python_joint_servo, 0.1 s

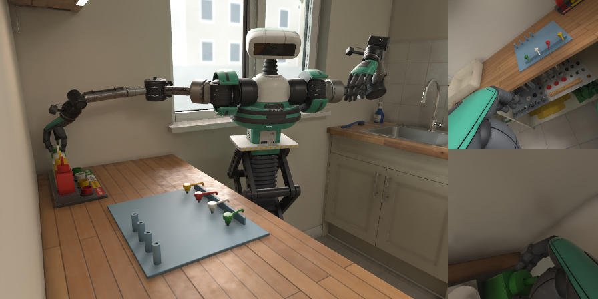R joints 90 122 -93 63 61 -67 67, 11 -883 129, 0 -1 -100, -45 -89 1, 31, tips 10 22 124, 25 67 125, 8 71 126, -10 42 56, -22 42 51. L joints 107 91 -64 129 128 -84 -15, 299 236 337, 0 0 -100, -46 89 0, 96, tips 15 12 123, 21 -106 124, 4 -106 125, -13 -107 122, -28 -104 102. Torso joints 297. Base. Camera 1295 -510 438, -94 23 -26, 23 97 0
right.servo_j([1.564, 2.128, -1.618, 1.102, 1.065, -1.166, 1.162])
right.gripper.move(0.031)
right.move_thumb(0.010, 0.022, 0.124)
right.move_index(0.025, 0.067, 0.125)
right.move_middle(0.008, 0.071, 0.126)
right.move_ring(-0.010, 0.042, 0.056)
right.move_little(-0.022, 0.042, 0.051)
left.servo_j([1.873, 1.586, -1.109, 2.244, 2.229, -1.473, -0.261])
left.gripper.move(0.096)
left.move_thumb(0.015, 0.012, 0.123)
left.move_index(0.021, -0.106, 0.124)
left.move_middle(0.004, -0.106, 0.125)
left.move_ring(-0.013, -0.107, 0.122)
left.move_little(-0.028, -0.104, 0.102)
torso.move(0.297)
base.move(0.000, 0.000, 0.000)

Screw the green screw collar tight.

right.servo_j([1.563, 2.117, -1.620, 1.091, 1.063, -1.174, 1.177])
right.gripper.move(0.034)
right.move_thumb(0.007, 0.021, 0.123)
right.move_index(0.025, 0.069, 0.125)
right.move_middle(0.008, 0.073, 0.126)
right.move_ring(-0.011, 0.042, 0.057)
right.move_little(-0.021, 0.041, 0.052)
left.servo_j([1.873, 1.584, -1.109, 2.243, 2.228, -1.473, -0.260])
